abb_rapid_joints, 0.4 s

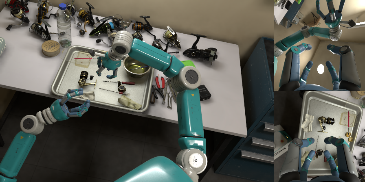R joints 126 61 -75 76 104 -92 124, 616 -212 150, 30 13 -94, 21 -98 -7, 40, tips 0 -27 123, 26 0 123, 0 27 123, -27 0 123. L joints 78 34 -35 93 -23 37 15, 501 -46 198, -18 -91 38, 98 -18 4, 57, tips 0 35 123, 36 0 123, 0 -35 123, -35 0 123. Torso joints 124. Camera -105 295 1097, 45 -46 -77, -58 -80 13
T_ROB_R: MoveAbsJ [125.9,61.2,-75.1,76.2,103.8,-91.6,123.8], vmax, fine, tool0;
T_ROB_R: g_MoveTo 40.0;
T_ROB_R: Set_thumb [0.0,-26.6,123.2];
T_ROB_R: Set_index [26.5,0.0,122.9];
T_ROB_R: Set_middle [0.0,26.8,123.0];
T_ROB_R: Set_ring [-26.8,0.0,123.1];
T_ROB_L: MoveAbsJ [77.7,33.7,-34.5,93.2,-23.2,37.3,15.4], vmax, fine, tool0;
T_ROB_L: g_MoveTo 57.3;
T_ROB_L: Set_thumb [0.0,35.5,123.1];
T_ROB_L: Set_index [35.9,0.0,123.3];
T_ROB_L: Set_middle [0.0,-35.2,122.8];
T_ROB_L: Set_ring [-35.2,0.0,123.1];
Set_torso [124.2];

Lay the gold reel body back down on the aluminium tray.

Stop;
